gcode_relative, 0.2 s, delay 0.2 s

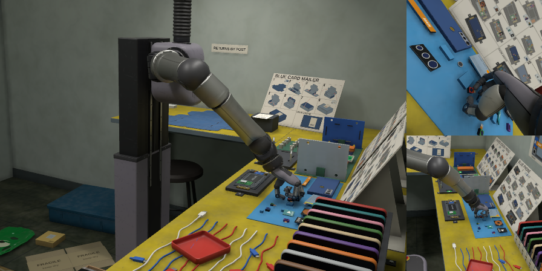R 533 -183 4, 0 0 -100, 99 12 0, 9, tips 14 24 91, 15 55 91, 5 37 62, -8 34 55. Base. Camera 831 -1435 515, -42 88 -24, 90 44 4

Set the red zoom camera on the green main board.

G91 G1 X2.4 Y1.6 Z0.2 A0.0 B0.0 C0.0 S9.7
